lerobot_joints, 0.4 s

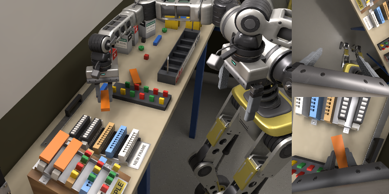R joints 84 39 -88 82 -87 78 -35, 526 -170 935, 4 20 -98, 98 -22 0, 30. L joints -5 128 40 112 -42 100 -138, 298 272 1222, 0 0 -100, 0 -100 0, 110. Torso joints 421. Base. Camera 688 782 1735, -24 -73 -64, -95 32 0
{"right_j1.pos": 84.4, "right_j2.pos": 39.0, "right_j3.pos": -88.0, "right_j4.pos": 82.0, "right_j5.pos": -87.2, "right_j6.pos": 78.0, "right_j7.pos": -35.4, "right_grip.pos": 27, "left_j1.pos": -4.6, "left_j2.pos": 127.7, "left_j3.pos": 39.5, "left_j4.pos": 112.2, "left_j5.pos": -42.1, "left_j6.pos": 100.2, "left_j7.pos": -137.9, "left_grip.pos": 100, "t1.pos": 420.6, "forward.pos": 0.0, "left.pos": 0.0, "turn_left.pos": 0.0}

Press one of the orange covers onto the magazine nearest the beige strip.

{"right_j1.pos": 88.8, "right_j2.pos": 26.2, "right_j3.pos": -87.0, "right_j4.pos": 70.7, "right_j5.pos": -87.6, "right_j6.pos": 80.8, "right_j7.pos": -20.1, "right_grip.pos": 0, "left_j1.pos": -4.6, "left_j2.pos": 127.7, "left_j3.pos": 39.5, "left_j4.pos": 112.2, "left_j5.pos": -42.1, "left_j6.pos": 100.2, "left_j7.pos": -137.9, "left_grip.pos": 100, "t1.pos": 420.5, "forward.pos": 0.0, "left.pos": 0.0, "turn_left.pos": 0.0}
